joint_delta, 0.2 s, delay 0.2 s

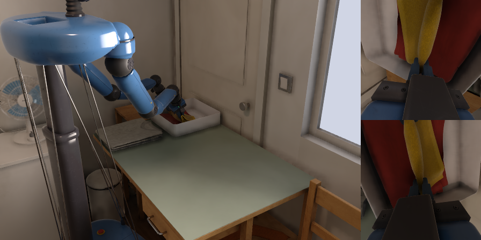R joints -24 31 63 -2 -67 -56, 674 35 82, 44 15 -88, 89 -21 41, 12. L joints -2 32 64 5 -72 -103, 710 177 83, 40 -10 -91, -89 22 -41, 13. Torso joints 717. Base. Camera -733 -1392 949, 64 65 -41, 71 -71 -2

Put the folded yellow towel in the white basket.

R501502475527485502495 L499502477488476501495 B500500500
